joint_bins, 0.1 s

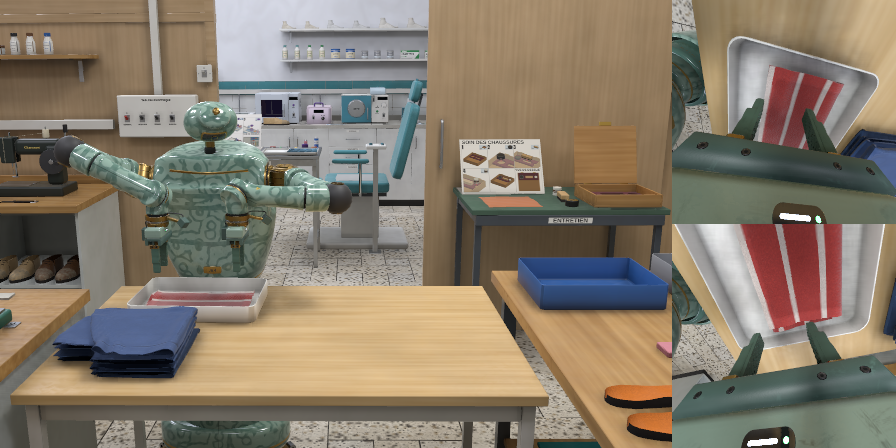R joints 132 26 -120 121 -95 75 -26, 410 -94 921, 0 0 -100, 100 -1 0, 60. L joints 100 40 -85 126 129 -114 33, 406 136 923, 0 -1 -100, 100 0 0, 55. Torso joints 240. Base. Camera 2318 500 1490, -97 -4 -23, -4 100 -1

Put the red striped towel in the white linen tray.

132 136 126 131 129 131 121 208 131 137 129 131 133 126 123 217 128 128 128 128
